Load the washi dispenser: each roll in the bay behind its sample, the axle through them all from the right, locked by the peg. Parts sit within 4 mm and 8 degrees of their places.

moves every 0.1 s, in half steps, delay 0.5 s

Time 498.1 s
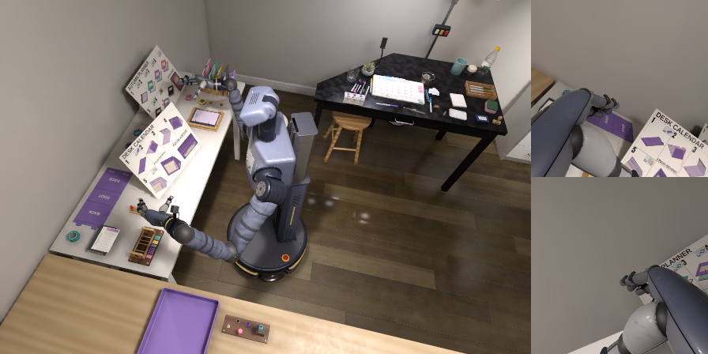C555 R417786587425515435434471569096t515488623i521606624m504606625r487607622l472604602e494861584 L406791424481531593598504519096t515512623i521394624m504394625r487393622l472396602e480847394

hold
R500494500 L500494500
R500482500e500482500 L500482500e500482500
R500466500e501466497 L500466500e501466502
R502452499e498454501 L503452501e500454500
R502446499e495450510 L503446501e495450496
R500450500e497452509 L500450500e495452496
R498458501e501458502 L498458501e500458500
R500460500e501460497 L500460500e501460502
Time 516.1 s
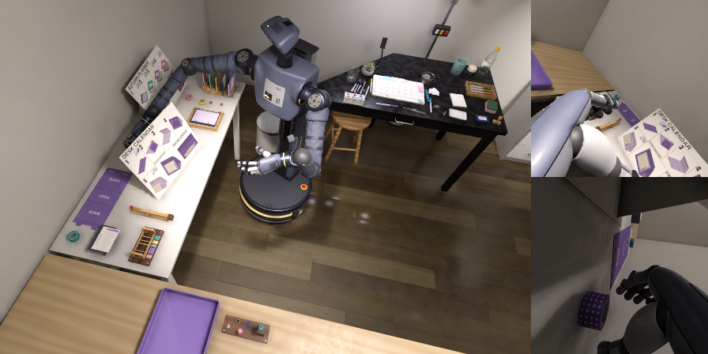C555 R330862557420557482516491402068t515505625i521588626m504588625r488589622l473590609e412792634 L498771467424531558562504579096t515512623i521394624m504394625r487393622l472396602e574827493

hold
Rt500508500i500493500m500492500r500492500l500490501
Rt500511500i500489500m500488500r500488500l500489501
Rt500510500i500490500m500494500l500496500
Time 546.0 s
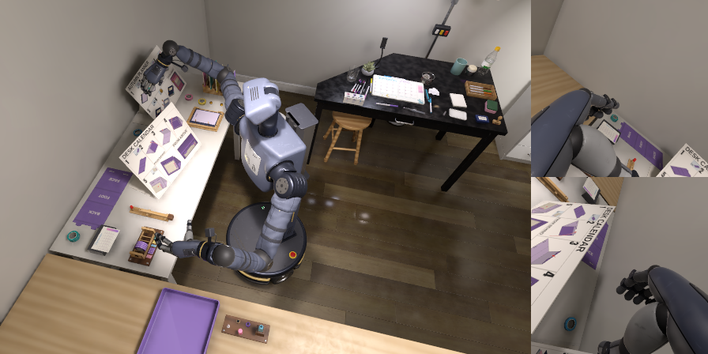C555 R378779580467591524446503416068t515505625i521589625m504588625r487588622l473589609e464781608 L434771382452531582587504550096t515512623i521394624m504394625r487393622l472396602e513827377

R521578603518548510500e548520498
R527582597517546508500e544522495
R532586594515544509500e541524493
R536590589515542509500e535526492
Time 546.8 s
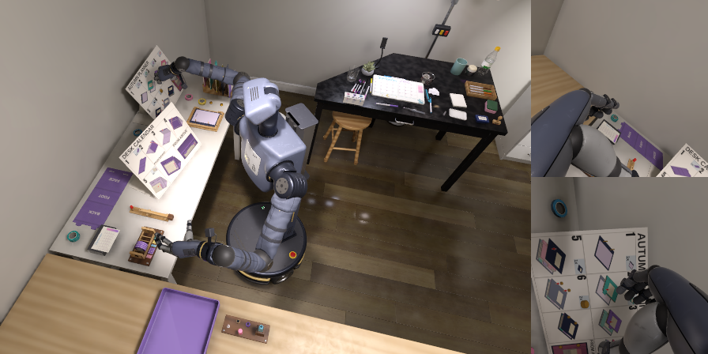C555 R383806627491577563403507478068t515505625i521589625m504588625r487588622l473589609e485789609 L434771382452531582587504550096t515512623i521394624m504394625r487393622l472396602e513827377

R528602573514538507500e480550480
R517596563513534506500e465548479
R506586551510530505500
R496570534508524505500
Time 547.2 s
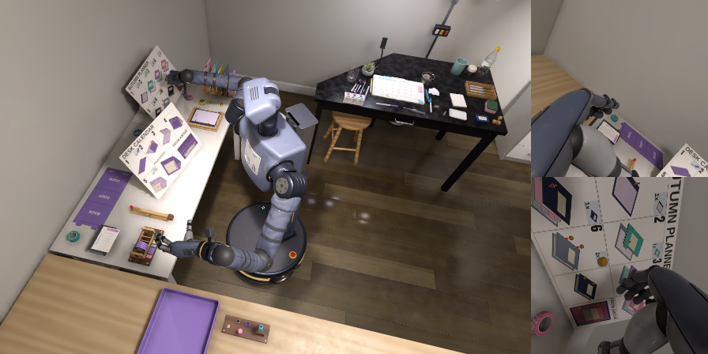C555 R392828648509569571401502511068t515505625i521589625m504588625r487588622l473589609e491798605 L434771382452531582587504550096t515512623i521394624m504394625r487393622l472396602e513827377

R491552520507518503500
R492528510
R498508504503502501500
hold
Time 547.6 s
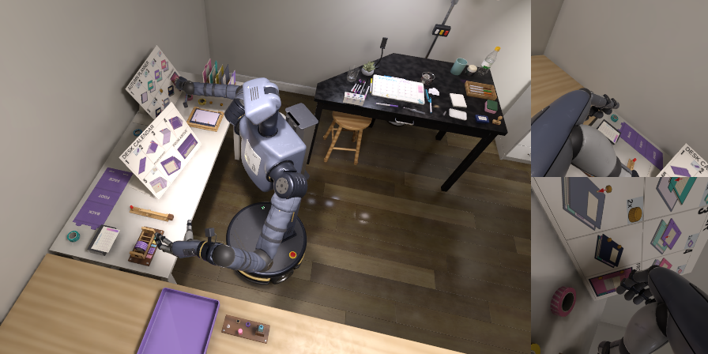C555 R398847661524564573406496534068t515505625i521589625m504588625r487588622l473589609e487806602 L434771382452531582587504550096t515512623i521394624m504394625r487393622l472396602e513827377

hold
R497522499
R494544499
R494548499
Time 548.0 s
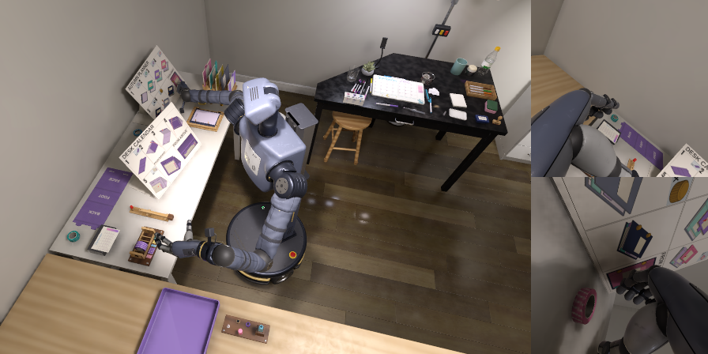C555 R397858666532561572412492546068t515505625i521589625m504588625r487588622l473589609e479811599 L433771382452531582587504550096t515512623i521394624m504394625r487393622l472396602e513827377

R494538499
R497522499
hold
hold
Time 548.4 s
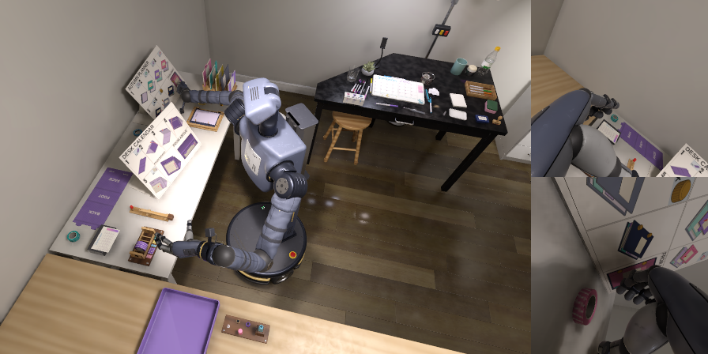C555 R397860666532561572412492546068t515505625i521589625m504588625r487588622l473589609e478812599 L434771382452531582587504550096t515512623i521394624m504394625r487393622l472396602e513827377

hold
Rt500508500i500490501m500492501r500492500l500494500
Rt500511500i500488501m500489501r500489500l500490500
Rt500506500i500498500m500497500r500494500l500494500
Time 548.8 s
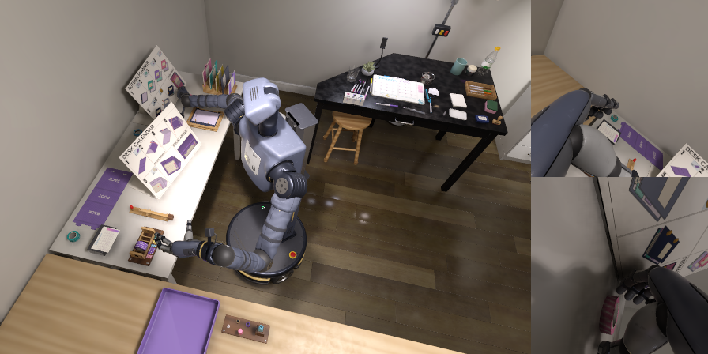C555 R396868666532561572412492546068t515505625i521589625m504588625r487588622l473589609e475815597 L433771382452531582587504550096t515512623i521394624m504394625r487393622l472396602e513827377

Rt501510499i499495499m500497499r500495500l500497499
Rt500501500i500497500m500497500
Rt500502500i500498500m500498500
Rt501514497i500492499m500496499r500497500l500497500
Rt502527494i499487498m501494498
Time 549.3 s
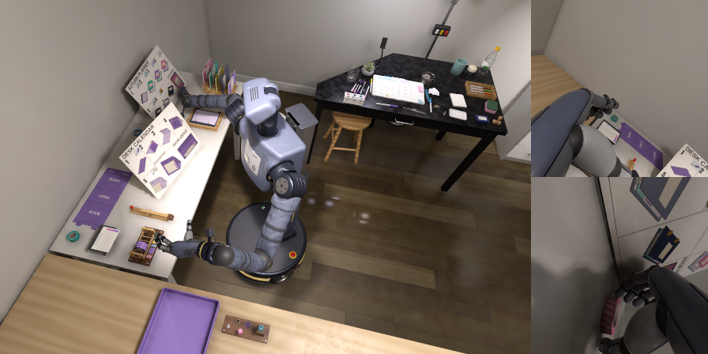C555 R396868666532561572412492546054t515512625i521580626m504581626r487582622l473582610e475815597 L434771382452531582587504550096t515512623i521394624m504394625r487393622l472396602e513827377

R500490500t502522495i499488498
R500472500t502516497m500496500r500496500l500496500
R500456500t502507499i500488499m500499501
R500450500t501503500i500490499m500501501
